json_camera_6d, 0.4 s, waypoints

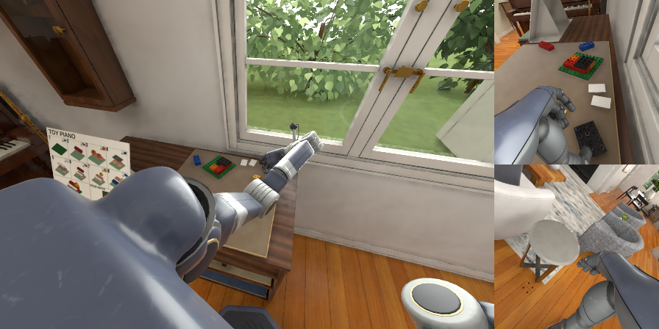R 526 378 115, 2 72 69, 2 69 -72, 96, tips 15 -12 123, 21 106 124, 4 106 125, -13 107 122, -28 104 102. L 111 -11 821, -8 33 94, 98 -15 13, 41, tips 15 -8 117, 15 -85 118, 6 -44 75, -10 -41 66, -22 -39 60. Base. Head 48 43. Camera 1410, 0 -73 -68
{"right": {"position": [0.526, 0.378, 0.115], "rotation": [1.000, -0.030, -0.004, 0.018, 0.690, -0.723], "gripper": 0.096, "thumb": [0.015, -0.012, 0.123], "index": [0.021, 0.106, 0.124], "middle": [0.004, 0.106, 0.125], "ring": [-0.013, 0.107, 0.122], "little": [-0.028, 0.104, 0.102]}, "left": {"position": [0.111, -0.011, 0.821], "rotation": [-0.188, -0.933, 0.308, 0.979, -0.154, 0.132], "gripper": 0.041, "thumb": [0.015, -0.008, 0.117], "index": [0.015, -0.085, 0.118], "middle": [0.006, -0.044, 0.075], "ring": [-0.010, -0.041, 0.066], "little": [-0.022, -0.039, 0.060]}, "base": [0.000, 0.000, 0.000], "head": [0.842, 0.750]}

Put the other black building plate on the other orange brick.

{"right": {"position": [0.526, 0.378, 0.115], "rotation": [1.000, -0.030, -0.004, 0.018, 0.690, -0.723], "gripper": 0.096, "thumb": [0.015, -0.012, 0.123], "index": [0.021, 0.106, 0.124], "middle": [0.004, 0.106, 0.125], "ring": [-0.013, 0.107, 0.122], "little": [-0.028, 0.104, 0.102]}, "left": {"position": [0.114, 0.023, 0.869], "rotation": [-0.188, -0.933, 0.308, 0.979, -0.154, 0.132], "gripper": 0.042, "thumb": [0.015, -0.008, 0.117], "index": [0.015, -0.085, 0.118], "middle": [0.006, -0.044, 0.074], "ring": [-0.010, -0.041, 0.066], "little": [-0.021, -0.039, 0.059]}, "base": [0.000, 0.000, -0.001], "head": [0.840, 0.750]}
